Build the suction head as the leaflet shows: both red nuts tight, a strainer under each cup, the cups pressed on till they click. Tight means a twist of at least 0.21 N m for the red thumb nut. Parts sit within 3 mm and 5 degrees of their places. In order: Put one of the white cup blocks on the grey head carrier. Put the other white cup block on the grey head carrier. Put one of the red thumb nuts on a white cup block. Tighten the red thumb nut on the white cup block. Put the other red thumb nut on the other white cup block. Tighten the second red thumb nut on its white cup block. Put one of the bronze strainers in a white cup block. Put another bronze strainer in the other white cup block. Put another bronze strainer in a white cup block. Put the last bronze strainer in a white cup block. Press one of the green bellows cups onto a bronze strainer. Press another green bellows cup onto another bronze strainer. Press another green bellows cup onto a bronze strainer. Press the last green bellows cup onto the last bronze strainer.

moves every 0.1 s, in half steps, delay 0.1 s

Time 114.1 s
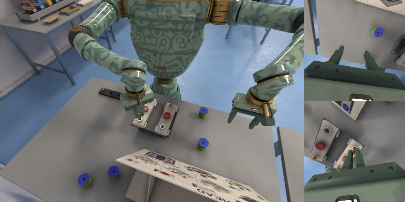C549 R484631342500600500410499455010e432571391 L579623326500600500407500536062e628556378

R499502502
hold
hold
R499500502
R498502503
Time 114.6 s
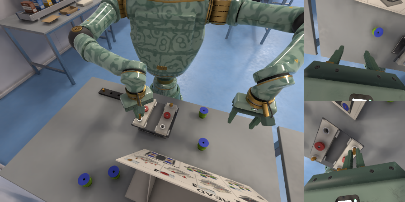C549 R484632343500600500410499455010e431572392 L579623326500600500407500536062e628556378

R498506508
R498508508
R498508503
R500508500
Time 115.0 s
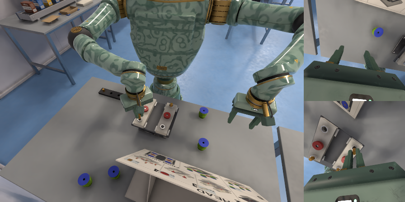C549 R484633344499600500411499455010e430573392 L579623326500600500407500536062e628556378

R502510501
R501510503
R499510502
R500510500
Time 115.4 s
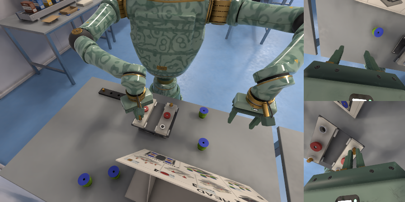C549 R484636344500600500410499455010e431574392 L579623326500600500407500536062e628556378

R500510500
R499510502
R499508502
hold
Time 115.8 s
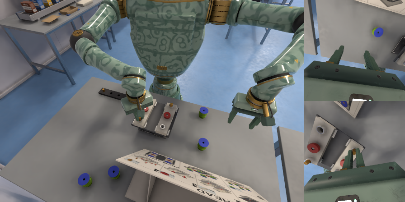C549 R484638344499600500410499455010e431576392 L579623326500600500407500536062e628556378

hold
R500502500500500500513
hold
R501502503
R501500503
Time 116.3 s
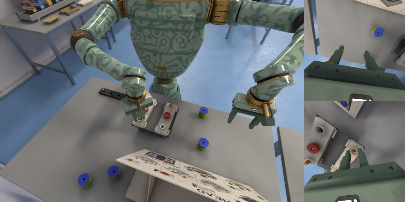C549 R484638343500600499411499455023e431576392 L579623326500600500407500536062e628556378

R499496502
R500480500
R498464503
R486468520
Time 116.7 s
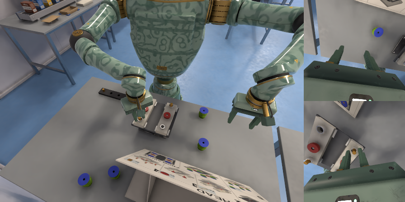C549 R484637344500600499410499455023e431575392 L579623326500600500407500536062e628556378

R470482536500500500503
R451498555
R436512572
R432520581
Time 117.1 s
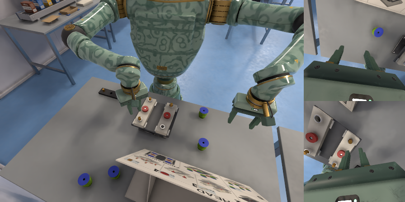C549 R478633351500600499411499455026e421572396 L579623326500600500407500536062e628556378

R432522581
R431524583
R431524583503500499504
R431524581
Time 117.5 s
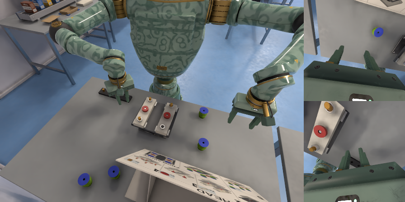C549 R463637368500600499411499455026e403574410 L579623326500600500407500536062e628556379

R431524581
R431524583
R431524583
R431522583
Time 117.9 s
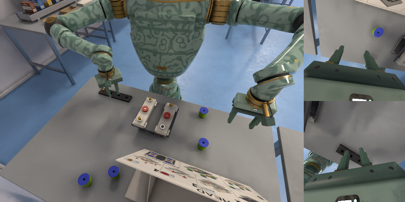C549 R448642386500600499411500455030e390576429 L579623326500600500407500536062e628556379

R432522581
R436524577
R442526571
R457526552
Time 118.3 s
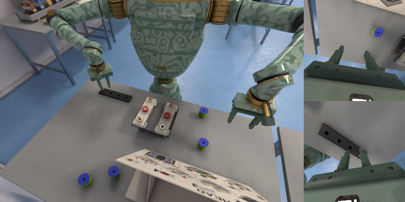C549 R433647403501600499411500455030e382575452 L579623326500600500407500536062e628556379

R473526531
R487520511
R497512501
R502506497
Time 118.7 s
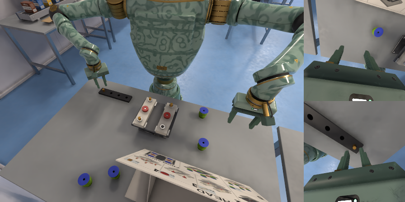C549 R426652411500600500411500455030e381574463 L579623327500600500407500536062e628556379

R501504498
hold
R500500500
hold
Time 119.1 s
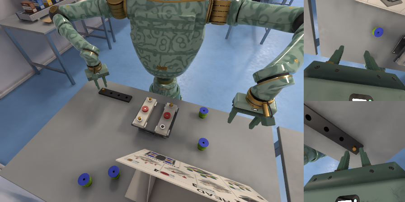C549 R426654410500600500411500455030e381575462 L579623326500600500407500536062e628556378

hold
R501506498
R502512497500500500493
R501518498
R500520500500500500491
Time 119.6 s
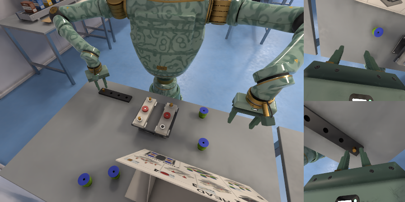C549 R426655410500600500411500455030e381576461 L579623326500600500407500536062e628556378

R500516500
R502510501
hold
hold
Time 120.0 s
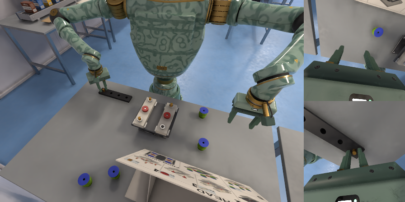C549 R426659410500600500411500455021e381577460 L579623326500600500407500536062e628556378

R500498500499500502478
hold
hold
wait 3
R499478502
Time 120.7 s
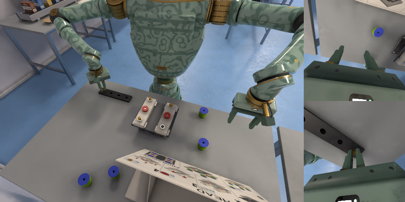C549 R426659410500600500411499455010e381577460 L579623326500600500407500536062e628556378

R503456499
R516452488
R532458472
R551462451
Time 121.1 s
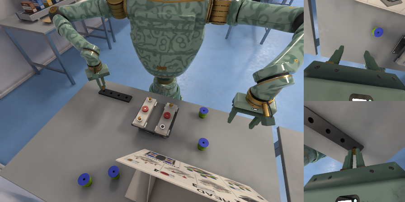C549 R428652409500600499411499455010e381575460 L579623327500600500407500536062e628556378

R567466434
R576468430
R576468430
R576468430
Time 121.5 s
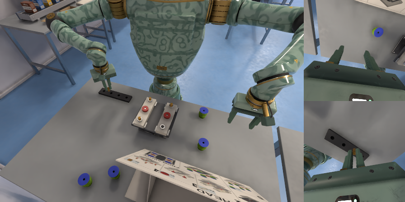C549 R441644396499600500411499455010e385577439 L579623326500600500407500536062e628556378

R575468432
R575468432
R576468430
R577468429
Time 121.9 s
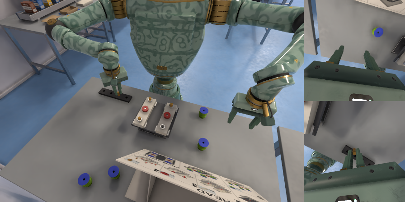C549 R456638382499600500411499455010e397575417 L579623326500600500407500536062e628556378

R573470431
R574472429499500497500
R574474429
R576478430
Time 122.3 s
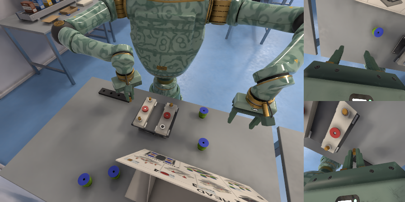C549 R473632366499600500410499455010e413571401 L579623326500600500407500536062e628556378

R577482429
R578490427
R575496428
R574498429
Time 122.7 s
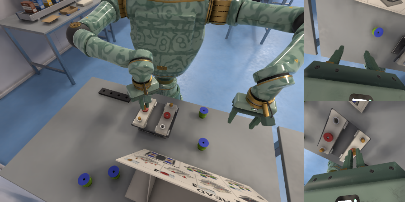C549 R492627348500600501410500455010e434569391 L579623326500600500407500536062e628556378

R566502436
R551510451
R532514468
R513514482
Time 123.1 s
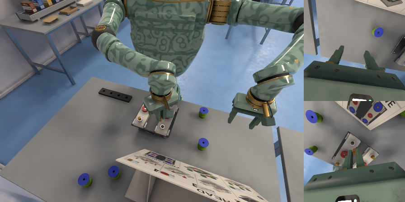C549 R506628336500600501411500455010e457570387 L579623326500600500407500536062e628556378

R501516494
R496514500
R497508501
R498504499
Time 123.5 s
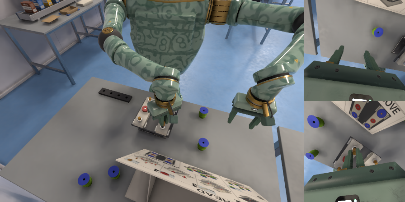C549 R509631333500600500411500455010e461572387 L579623326500600500407500536062e628556378

hold
R499500502
R499500502
hold
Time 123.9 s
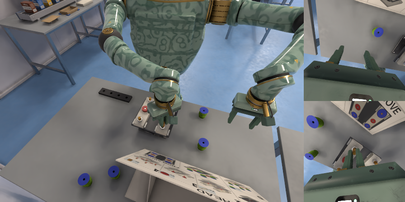C549 R509632333500600500411500455010e461572387 L579623326500600500407500536062e628556379

hold
hold
R498502503
R496506507
R496508507
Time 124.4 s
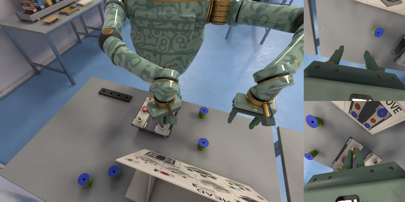C549 R508632333500600500411500455010e460573387 L579623326500600500407500536062e628556378

R499508506
R501510503
R502510501
R500510500
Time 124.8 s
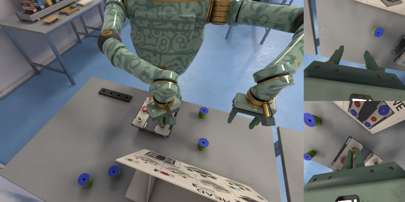C549 R508634334500600500411500455010e459574387 L579623326500600500407500536062e628556378

R499510502
R499510502
R500510500
R500510500
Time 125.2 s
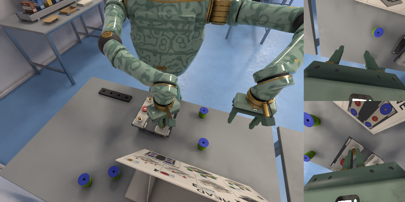C549 R508637334500600500410500455010e459575387 L579623326500600500407500536062e628556378

hold
hold
R500500500
hold
hold
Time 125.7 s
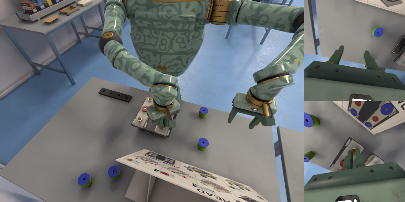C549 R508638334500600500411500455010e460576387 L579623326500600500407500536062e628556378

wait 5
R500500500500500500513
hold
hold
R499498502
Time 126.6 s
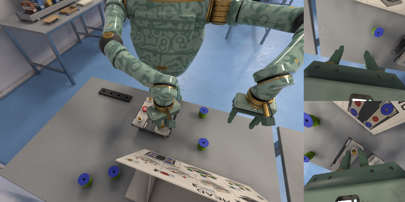C549 R508638333500600500411500455023e460576387 L579623326500600500407500536062e628556378

R499494502 L497500501
R501480503 L491506500
R496466503 L479514497500500500495
R479464504 L459526495
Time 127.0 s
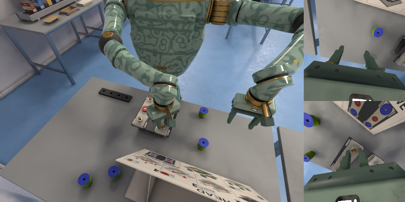C549 R508636334500600500410500455023e459575387 L578624326500600500407500536062e628556378

R458470506 L442538493500500500495
R432478507 L429548492
R413482508 L423552491
R402486511 L424552489
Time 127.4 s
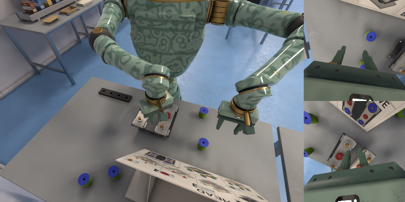C549 R501630334500600499411500455023e449572387 L569631325500600500407500536052e619559371

R401490513 L434548490
R402490511 L455542495
R402488511 L474534497
R401488513 L488522498
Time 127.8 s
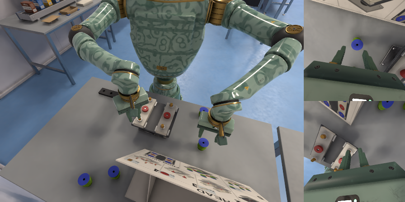C549 R478627337500600499411500455023e430571392 L553643322501600500407500536052e606564364

R402490511 L497512496
R402490511 L499506497
R406490511
R416490510 L500500500
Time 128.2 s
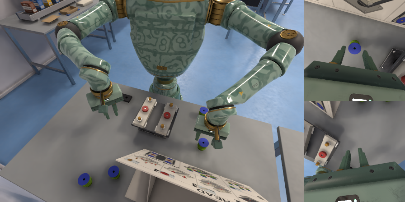C549 R456625339500600500411500455023e415570399 L551647321500600500407500535052e604567363

R431492509
R453494506
R473496503
hold
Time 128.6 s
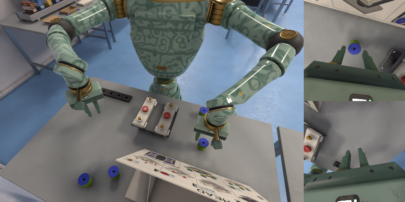C549 R440623340500600500411500455023e408569405 L551647321500600500407500535052e604567363

hold
hold
R499500502
L502502501
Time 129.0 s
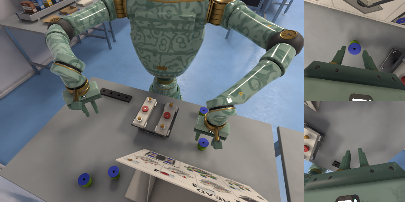C549 R439623341500600500411500455023e407569406 L551647321500600500407500536052e604567363

L500510500
L500520500
L499526502
L499526502
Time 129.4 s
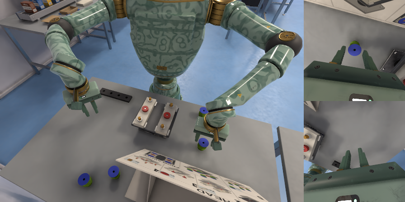C549 R439623341500600500411500455023e407569406 L551650321500600500406500535052e604568363

L499520502
L500512500
hold
hold
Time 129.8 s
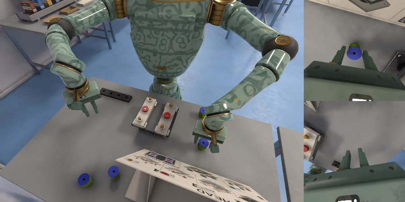C549 R439623341500600500411500455023e407569406 L551654321500600500406500535052e603571363

L499498502499502502477
hold
L502500501500500500500
hold
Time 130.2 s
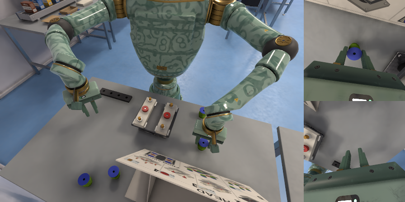C549 R439623341500600500411500455023e407569406 L551655321500600500407500536038e603571363

hold
hold
L502484501
L499468502
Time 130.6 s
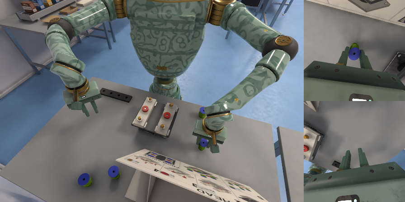C549 R439623341500600500411500455023e407569406 L551655321500600500407500536031e603571363

L491458508e501472498
L480454516e497466498
L464448528
L450440540
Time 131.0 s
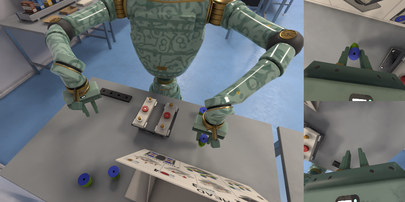C549 R439623341500600500411500455023e407569406 L549646323500600499407500536031e604566363

L444440546
L441438547
L440438549
L439440551
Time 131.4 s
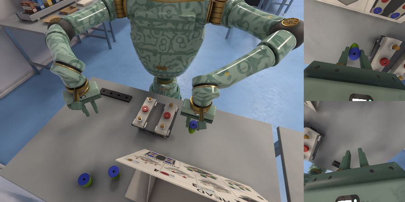C549 R439623341500600500411500455023e407569406 L538635331500600499407500536031e599557362

L436446553
L431456557502500501500
L428468558
L424476561
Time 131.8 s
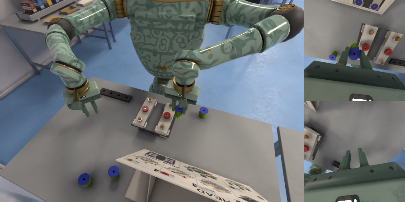C549 R439623341500600500411500455023e407569406 L523622344500600499407500536031e590548361

L423484562
L425492563
L429498561
L436502553
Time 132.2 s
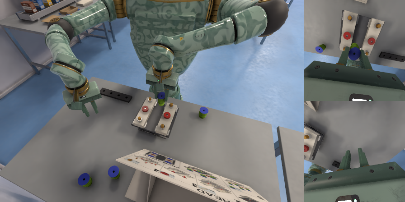C549 R439623341500600500411500455023e407569406 L506618357500600500407501536031e575543361

L452506540
L469512526
L486514513
L495512504
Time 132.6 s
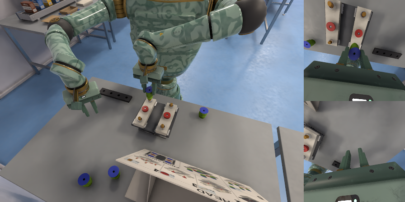C549 R439623341500600500411500455023e407569406 L495620366501600500407501536031e563543362

L500510500
L502508501
L502504501
L502502501
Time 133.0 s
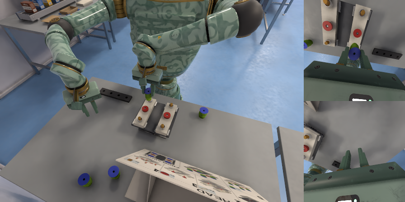C549 R439623341500600500411500455023e407569406 L494622366500600500407500536031e562545362

hold
hold
hold
L505502516
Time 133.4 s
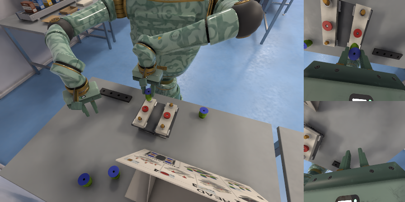C549 R439623341500600500411500455023e407569406 L494623367500600500407500536031e562545361

L508506530
R502498501 L508514523
L502522508
L501528503502500501500
